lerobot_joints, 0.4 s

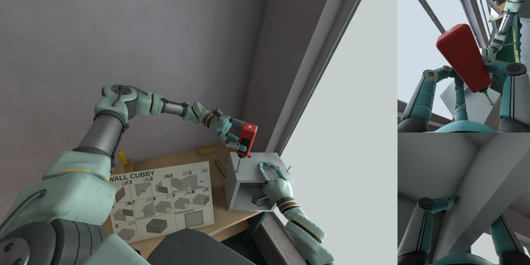R joints 18 22 -35 117 15 -32 30, 555 -23 1056, 82 58 1, -1 0 100, 7, tips 0 -17 144, 4 8 145, -5 8 143. L joints 105 41 -122 89 -3 71 141, 485 55 1212, -23 -96 -12, -97 23 3, 29, tips 0 40 146, 4 -13 140, -5 -13 139. Torso joints 453. Base. Head 28 36. Camera 100 41 1505, 71 38 -59, 47 -88 0
{"right_j1.pos": 17.7, "right_j2.pos": 21.9, "right_j3.pos": -35.5, "right_j4.pos": 116.9, "right_j5.pos": 14.9, "right_j6.pos": -31.8, "right_j7.pos": 29.8, "right_grip.pos": 5, "right_thumb_x.pos": 0.0, "right_thumb_y.pos": -17.4, "right_thumb_z.pos": 144.2, "right_index_x.pos": 3.7, "right_index_y.pos": 7.5, "right_index_z.pos": 144.8, "right_middle_x.pos": -5.0, "right_middle_y.pos": 7.9, "right_middle_z.pos": 142.7, "left_j1.pos": 104.9, "left_j2.pos": 41.1, "left_j3.pos": -122.0, "left_j4.pos": 89.2, "left_j5.pos": -3.3, "left_j6.pos": 71.1, "left_j7.pos": 141.1, "left_grip.pos": 21, "left_thumb_x.pos": 0.0, "left_thumb_y.pos": 39.6, "left_thumb_z.pos": 145.7, "left_index_x.pos": 4.2, "left_index_y.pos": -13.5, "left_index_z.pos": 140.3, "left_middle_x.pos": -4.7, "left_middle_y.pos": -13.5, "left_middle_z.pos": 139.3, "t1.pos": 453.3, "forward.pos": 0.0, "left.pos": 0.0, "turn_left.pos": 0.0, "pan.pos": 27.9, "tilt.pos": 36.1}

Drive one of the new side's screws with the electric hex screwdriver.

{"right_j1.pos": 18.0, "right_j2.pos": 22.1, "right_j3.pos": -35.9, "right_j4.pos": 116.4, "right_j5.pos": 15.3, "right_j6.pos": -31.8, "right_j7.pos": 29.8, "right_grip.pos": 35, "right_thumb_x.pos": 0.0, "right_thumb_y.pos": 20.7, "right_thumb_z.pos": 114.6, "right_index_x.pos": -36.4, "right_index_y.pos": -21.1, "right_index_z.pos": 89.4, "right_middle_x.pos": 32.7, "right_middle_y.pos": -18.7, "right_middle_z.pos": 94.5, "left_j1.pos": 103.9, "left_j2.pos": 40.0, "left_j3.pos": -122.0, "left_j4.pos": 87.4, "left_j5.pos": -5.2, "left_j6.pos": 73.9, "left_j7.pos": 139.9, "left_grip.pos": 20, "left_thumb_x.pos": 0.0, "left_thumb_y.pos": -9.1, "left_thumb_z.pos": 119.2, "left_index_x.pos": -26.4, "left_index_y.pos": 15.2, "left_index_z.pos": 101.9, "left_middle_x.pos": 24.8, "left_middle_y.pos": 14.0, "left_middle_z.pos": 103.9, "t1.pos": 453.0, "forward.pos": 0.0, "left.pos": 0.0, "turn_left.pos": 0.0, "pan.pos": 28.0, "tilt.pos": 36.1}
